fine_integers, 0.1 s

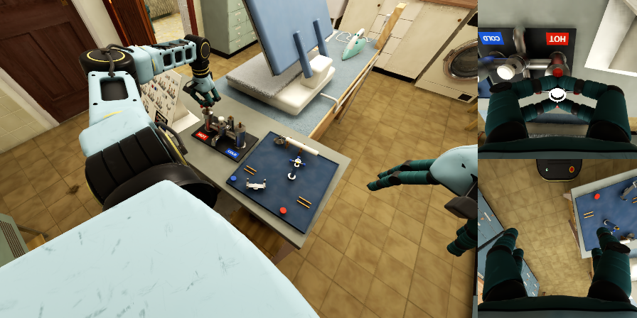R 411 -19 332, 0 0 -100, 0 100 0, 112, tips 19 -66 131, 19 66 131, -19 66 131, -19 -66 131. L 362 657 147, 0 0 -100, -31 95 0, 0, tips 19 8 109, 19 -7 109, -19 -8 109, -19 8 109. Base. Head 54 53. Camera 96 61 633, 35 48 -80, 81 -59 0
41051,-1906,33210,8,-31403,23,11170,1860,-6584,13116,1857,6569,13122,-1857,6569,13122,-1857,-6569,13122,36223,65651,14703,-4954,31021,12,0,1861,801,10890,1857,-743,10924,-1857,-795,10937,-1857,823,10932,0,0,0,9419,9331

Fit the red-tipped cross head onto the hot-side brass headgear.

41083,-1856,33203,7,-31399,23,11170,1860,-6583,13116,1857,6567,13122,-1857,6567,13122,-1857,-6567,13122,36248,65766,14443,-4955,31016,12,0,1859,-590,9603,1857,1349,8631,-1857,1301,8444,-1857,-1269,8540,-4,4,2,9410,9331
